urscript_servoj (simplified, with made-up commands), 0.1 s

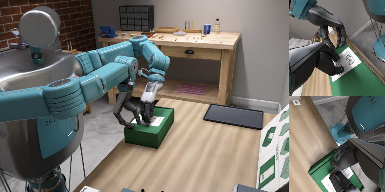R joints 113 -7 -89 83 -77 92 71, 440 98 84, 52 19 -83, -78 -28 -56, 13, tips 15 32 124, 21 58 124, 4 62 126. L joints 119 60 -104 113 120 -56 -40, 462 176 78, 3 -1 -100, -9 100 -1, 28, tips 15 -25 124, 21 -68 125, 4 -68 125. Torso joints 202. Base. Camera 860 -633 563, -42 82 -40, 90 44 -4
right: servoj([1.9794, -0.1293, -1.5499, 1.4496, -1.3375, 1.6068, 1.2428])
right: rq_move(220)
right: set_thumb([0.015, 0.032, 0.124])
right: set_index([0.021, 0.058, 0.124])
right: set_middle([0.004, 0.062, 0.126])
left: servoj([2.0786, 1.0391, -1.8080, 1.9749, 2.0897, -0.9759, -0.7055])
left: rq_move(181)
left: set_thumb([0.015, -0.025, 0.124])
left: set_index([0.021, -0.068, 0.125])
left: set_middle([0.004, -0.068, 0.125])
set_torso([0.202])
set_base([0.000, 0.000, 0.0000])

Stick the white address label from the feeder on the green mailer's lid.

right: servoj([1.9703, -0.1301, -1.5602, 1.4474, -1.3486, 1.5971, 1.2401])
right: rq_move(208)
right: set_index([0.021, 0.067, 0.127])
right: set_middle([0.004, 0.062, 0.125])
left: servoj([2.0846, 1.0801, -1.8219, 2.0669, 2.0554, -0.9540, -0.6522])
left: rq_move(182)
left: set_thumb([0.016, -0.027, 0.124])
left: set_index([0.021, -0.068, 0.126])
left: set_middle([0.004, -0.069, 0.126])
set_torso([0.205])
set_base([0.000, 0.000, -0.0001])
